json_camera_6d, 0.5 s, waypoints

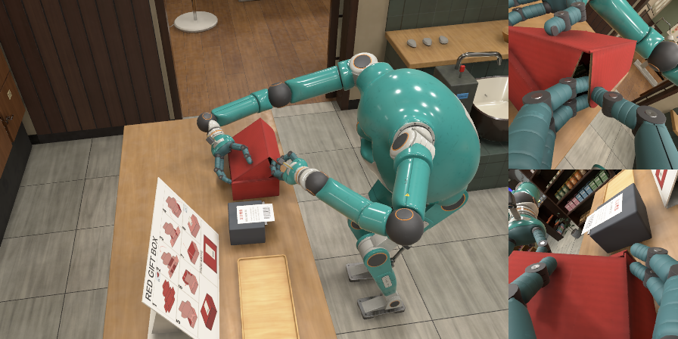R -55 2 1701, 49 73 -48, -74 64 22, 83, tips 0 -51 145, 12 49 147, -12 50 146. L 80 -24 1684, -45 -28 85, 58 -82 4, 0, tips 0 6 142, 12 -7 145, -12 -8 146. Base. Camera 1218, -4 -76 -65
{"right": {"position": [-0.055, 0.002, 1.701], "rotation": [-0.468, -0.248, -0.848, -0.736, 0.640, 0.219], "gripper": 0.083, "thumb": [0.000, -0.051, 0.145], "index": [0.012, 0.049, 0.147], "middle": [-0.012, 0.050, 0.146]}, "left": {"position": [0.080, -0.024, 1.684], "rotation": [-0.683, -0.506, -0.527, 0.577, -0.816, 0.037], "gripper": 0.000, "thumb": [0.000, 0.006, 0.142], "index": [0.012, -0.007, 0.145], "middle": [-0.012, -0.008, 0.146]}, "base": [0.000, 0.000, 0.000]}

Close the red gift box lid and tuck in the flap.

{"right": {"position": [-0.052, 0.002, 1.702], "rotation": [-0.477, -0.238, -0.846, -0.731, 0.642, 0.232], "gripper": 0.067, "thumb": [0.000, -0.050, 0.145], "index": [0.012, 0.050, 0.147], "middle": [-0.012, 0.038, 0.146]}, "left": {"position": [0.082, -0.019, 1.677], "rotation": [-0.790, -0.479, -0.383, 0.449, -0.877, 0.169], "gripper": 0.000, "thumb": [0.000, 0.009, 0.141], "index": [0.012, -0.010, 0.146], "middle": [-0.012, -0.011, 0.146]}, "base": [0.000, 0.000, 0.000]}
